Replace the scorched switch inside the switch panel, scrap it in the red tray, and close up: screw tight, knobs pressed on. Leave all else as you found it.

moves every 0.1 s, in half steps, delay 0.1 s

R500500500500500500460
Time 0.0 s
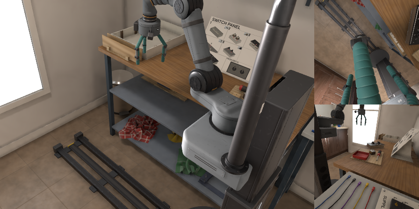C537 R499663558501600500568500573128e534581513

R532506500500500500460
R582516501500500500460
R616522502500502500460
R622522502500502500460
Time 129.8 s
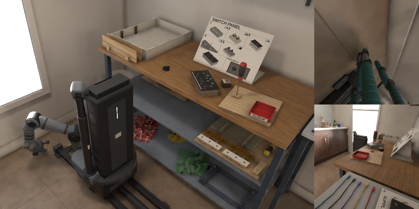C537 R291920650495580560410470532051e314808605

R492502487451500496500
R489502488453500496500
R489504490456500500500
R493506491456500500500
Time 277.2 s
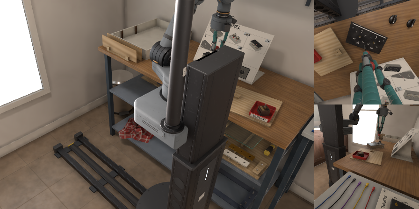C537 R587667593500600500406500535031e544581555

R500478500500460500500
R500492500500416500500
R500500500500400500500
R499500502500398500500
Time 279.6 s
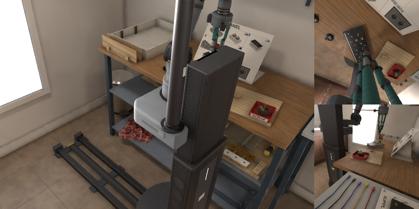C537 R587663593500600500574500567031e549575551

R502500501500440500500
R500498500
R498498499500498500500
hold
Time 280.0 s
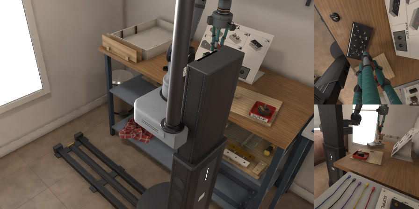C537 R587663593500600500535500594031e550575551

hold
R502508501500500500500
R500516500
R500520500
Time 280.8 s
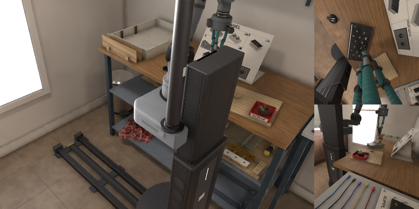C537 R587667593500600500548500588031e550575552

R500508500500604500500
R500508500499604502500
R502508501499606502500
R500508500499606502500
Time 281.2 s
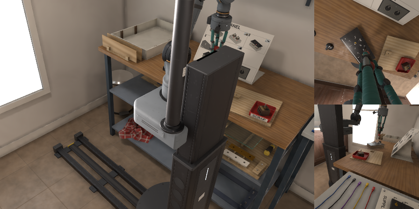C537 R587667593500600500596500528031e548576553

R498508499500604500500
R498508499500604500500
R500508500499606502500
R500508500499606502500
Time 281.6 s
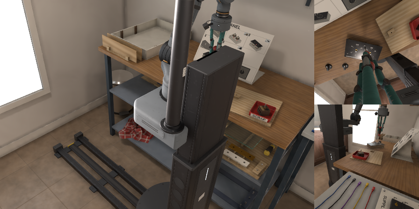C537 R587667593501600500582500443031e547577554

R500508500499604502500
R498508499499606502500
R498508499499606502500
R498508499499604502500
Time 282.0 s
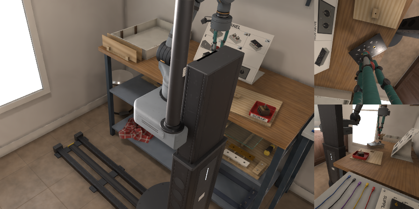C537 R587667593500600500525500403031e546578554

R498508499499606502500
R498508499499606502500
R498508499499604502500
R497508501499604502500
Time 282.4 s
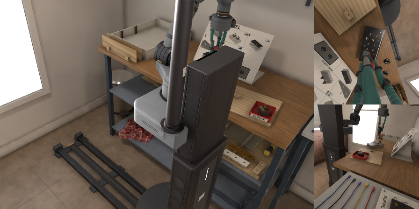C537 R587667593500600500448500414031e545579555

R497508501499606502500
R498508499500606500500
R500508500502606501500
R500508500501604503500
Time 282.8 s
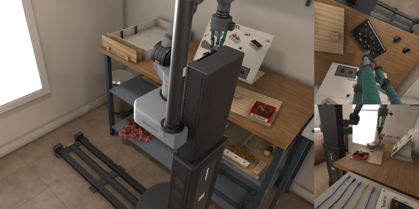C537 R587667592501600500401501487031e544580555

R501504503499598502500
R499490502500562500500
R499476502500514500500
R500478500500458500500
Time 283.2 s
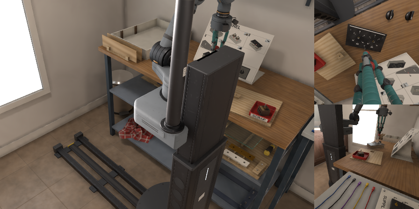C537 R587666593500600500409500542031e544581555

R501492498500416500500
R500500500500400500500
R499500502500398500500
R500500500500398500500
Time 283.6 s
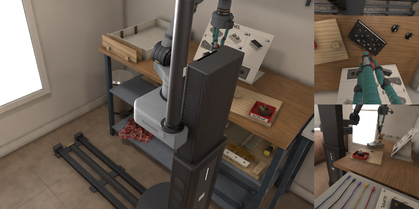C537 R587664593500600500400500491031e544579554

R500500500500398500500
R500498500500396500500
R500498500500396500500
R500500500500396500500
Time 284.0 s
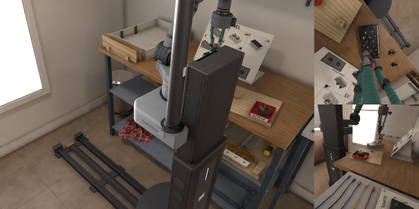C537 R587663593500600500436500423031e545578554

R500500500500396500500
R500500500500396500500
R500500500500396500500
R500500500500396500500
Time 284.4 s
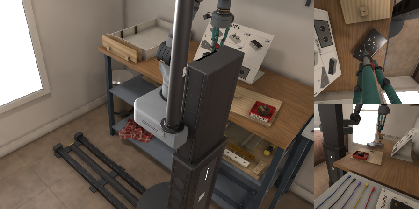C537 R587663593500600500512500401031e546577553

R500500500499398502500
R500500500500398500500
R500500500500396500500
R500498500500396500500
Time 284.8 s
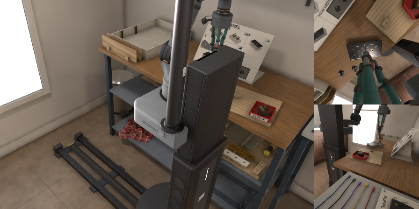C537 R587664593500600500579500439031e547576553

R500498500500396500500
R501500498500396500500
R500500500500396500500
R500500500500396500500
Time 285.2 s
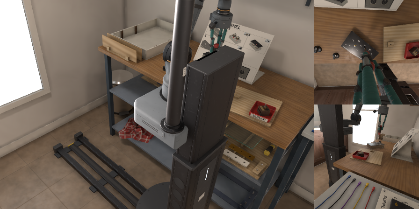C537 R587663593500600500599500514031e548575551

R500500500500396500500
R500500500500396500500
R500500500500404500500
R500498500500442500500
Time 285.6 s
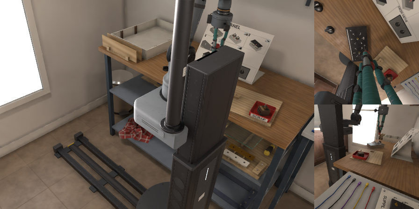C537 R587664593500600500559500581031e550574550

R500498500500480500500
hold
hold
R500508500
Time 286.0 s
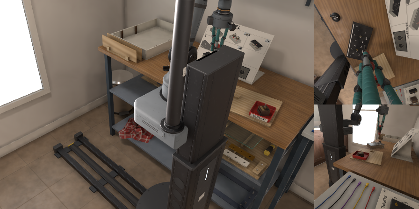C537 R587663593499600500535500594031e551574550

R499516502
R499522502
R500520500501506498500
R498512499500544500500
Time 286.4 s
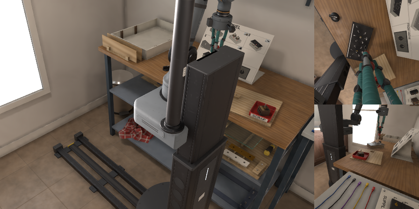C537 R587667593500600500536500593031e551575551

R500510500500586500500
R500510500499604502500
R500510500499606502500
R500508500499608502500
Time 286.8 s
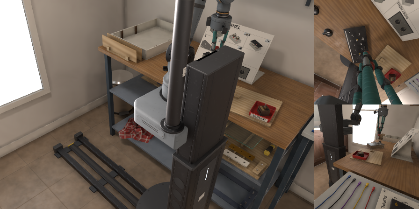C537 R587667593500600500578500563031e550575552

R500508500499608502500
R500508500499606502500
R498508499499606502500
R498508499500608500500
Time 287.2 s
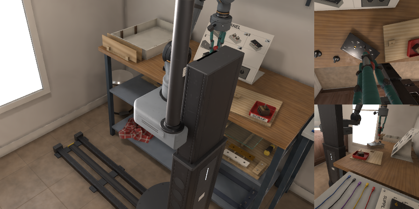C537 R587667593500600500599500487031e549576553

R498508499499608502500
R498510499501608503500
R498510499501602503500
R498510499499564502500
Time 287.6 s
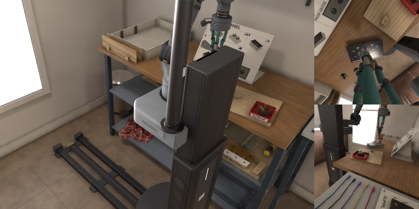C537 R587667593501600500559500419031e547577554

R497510501499524502500
hold
hold
R500508500499536502500
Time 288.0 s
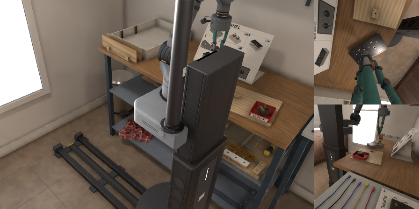C537 R587667593501600500535500406031e546577554

R500508500499562502500
R500510500499546502500
hold
hold
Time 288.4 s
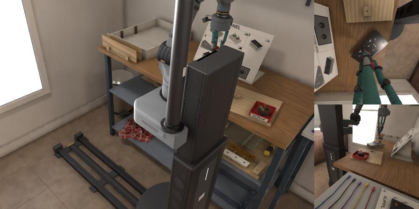C537 R587667593501600500508499400031e546578554

R498508499499506502500
hold
hold
R498498499499498502500
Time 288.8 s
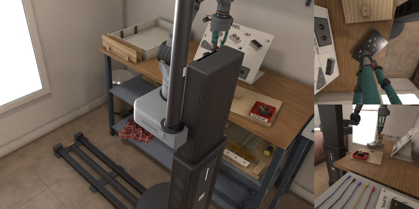C537 R587667593501600500506500400031e546577554

R498484499499494502500
R500464500499494502500
R506452494500490500500
R524466479500464500500
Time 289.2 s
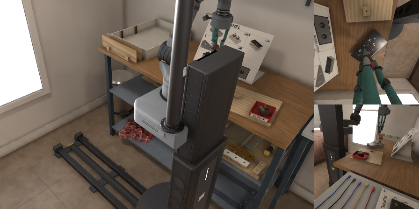C537 R587663593500600499510499400031e546577553

R547484461500438500500
R561494451499422502500
R565498446499414502500
R563500446500410500500
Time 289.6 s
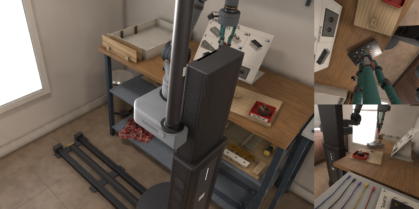C537 R596658585500600500549500413031e551575550

R561500447499412497500
R555504451495418496500
R551512456493428496500
R541524468487446494500
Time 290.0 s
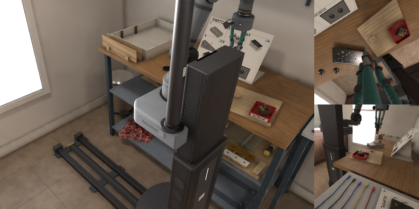C537 R609659574501600499592499462031e559575545

R529534476486464491500
R515540488491480490500
R506540496496492494500
R501524498
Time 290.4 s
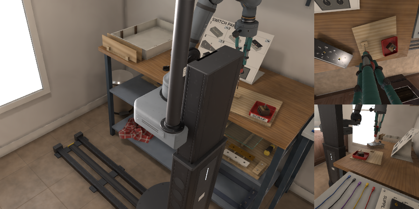C537 R616666568507599492599492491031e562576546

hold
hold
hold
R500504500
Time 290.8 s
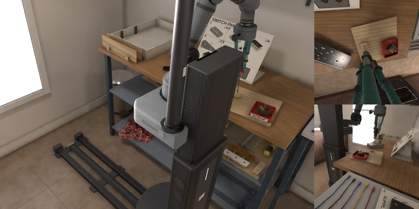C537 R617669568508599491599491492031e563576547

R500510500
R498512499
R498510499
hold
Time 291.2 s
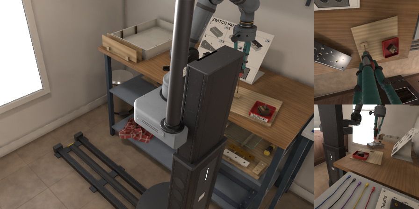C537 R616671568508599491599491492031e563577547

hold
R500500500
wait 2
R500502500
hold
